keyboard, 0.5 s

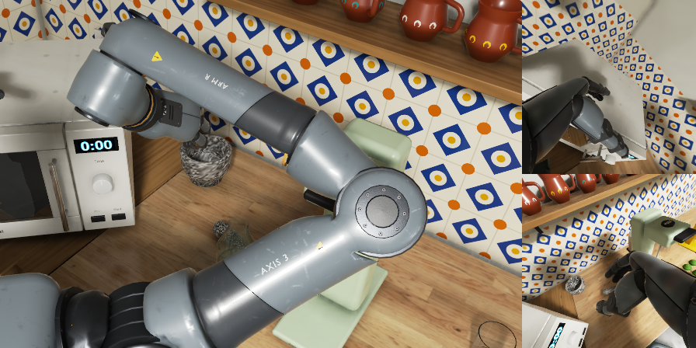R -118 497 714, -29 70 65, 96 22 20, 49, tips 17 15 124, 27 81 125, 6 82 125, -16 83 121. L -448 526 832, 78 40 49, 61 -26 -75, 96, tips 17 13 122, 29 -106 124, 6 -107 125, -18 -107 121. Camera 1831, 4 64 77, 100 -6 0

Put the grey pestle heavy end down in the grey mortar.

R> a54 f49 s20 k3 e16 j17 z7 middle 0 1 0
